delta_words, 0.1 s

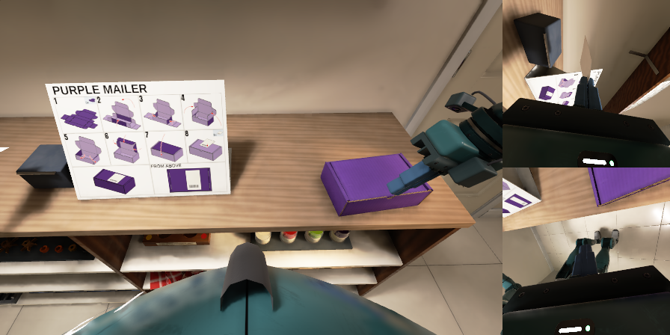R 251 310 237, -42 90 7, 91 42 5, 0. L -597 333 279, 29 7 95, 2 -100 6, 0. Base. Head -1 48. Camera 527, 0 74 67, 100 0 0

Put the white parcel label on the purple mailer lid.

R right 0 L up 10 near 6 ccw 1 close 1 B500500500 E499500
